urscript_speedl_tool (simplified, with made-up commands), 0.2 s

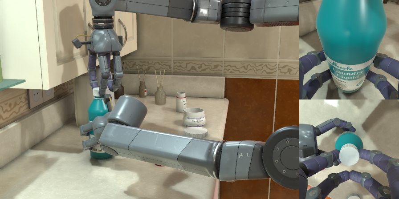R -135 248 1128, -1 100 0, -46 -1 89, 30, tips 22 -24 176, 22 26 176, -22 7 170, -22 -7 170. L -151 399 1115, -36 50 79, 91 0 41, 62, tips 22 41 175, 22 -40 175, -22 -40 175, -22 41 175. Camera 1340, 0 24 97, 100 1 0

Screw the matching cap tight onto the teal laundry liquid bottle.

right: speedl(in_tool([0.008, -0.033, 0.001, -0.01, 0.00, 1.78]), a=5)
right: rq_move(229)
right: set_thumb([0.000, 0.039, -0.025])
right: set_index([0.000, -0.044, -0.040])
right: set_middle([0.000, -0.043, -0.034])
right: set_ring([0.000, 0.045, -0.034])
left: speedl(in_tool([0.000, 0.000, 0.000, 0.00, 0.00, 0.00]), a=5)
left: rq_move(175)
left: set_thumb([0.000, 0.000, 0.000])
left: set_index([0.000, 0.000, 0.000])
left: set_middle([0.000, 0.000, 0.000])
left: set_ring([0.000, 0.000, 0.000])
